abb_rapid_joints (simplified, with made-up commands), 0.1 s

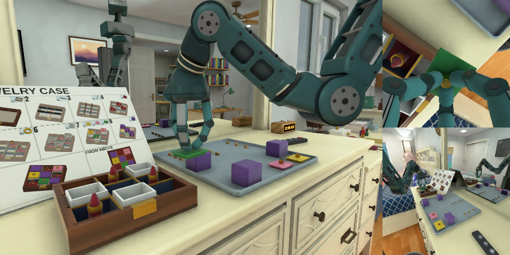R joints -56 21 110 -29 -101 -146, 356 319 132, -1 -1 -100, -99 -14 1, 9, tips 0 -14 152, 12 7 152, -10 6 152. Torso joints 845. Base. Camera -12 586 238, 79 -59 -15, -60 -80 -2
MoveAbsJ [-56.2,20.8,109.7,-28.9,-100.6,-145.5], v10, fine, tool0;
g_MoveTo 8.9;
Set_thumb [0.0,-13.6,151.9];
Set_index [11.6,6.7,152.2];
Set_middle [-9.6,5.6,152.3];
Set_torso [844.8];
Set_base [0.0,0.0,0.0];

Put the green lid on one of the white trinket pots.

MoveAbsJ [-60.8,28.5,95.1,-31.7,-96.8,-137.2], v600, fine, tool0;
g_MoveTo 0.0;
Set_thumb [0.0,-8.2,149.8];
Set_index [3.3,2.1,148.1];
Set_middle [-1.5,1.1,147.7];
Set_base [0.1,0.0,0.0];
